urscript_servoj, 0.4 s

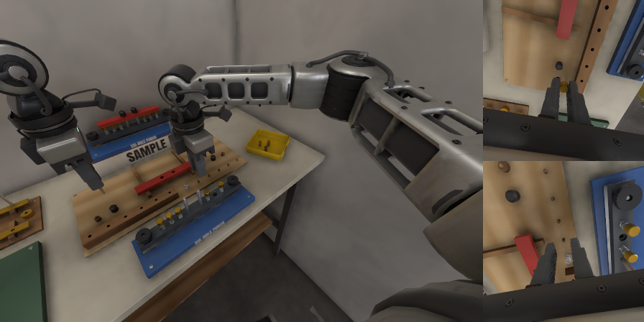R joints 93 19 -94 83 -87 88 -46, 483 -53 50, 0 0 -100, -94 -33 0, 22. L joints 116 34 -114 96 -70 79 -15, 460 149 109, 0 0 -100, -94 -33 0, 11. Torso joints 314. Base. Camera 118 -30 386, 70 -27 -67, -36 -93 0
servoj([1.6148, 0.3363, -1.6364, 1.4489, -1.5227, 1.5286, -0.7983]) # right
rq_move(205) # right
servoj([2.0249, 0.5931, -1.9974, 1.6826, -1.2134, 1.3819, -0.2594]) # left
rq_move(229) # left
set_torso([0.314])
set_base([0.000, 0.000, 0.0000])

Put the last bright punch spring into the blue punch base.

servoj([1.6029, 0.2398, -1.6351, 1.4262, -1.5298, 1.5198, -0.7241]) # right
rq_move(254) # left
set_base([0.000, 0.000, 0.0002])
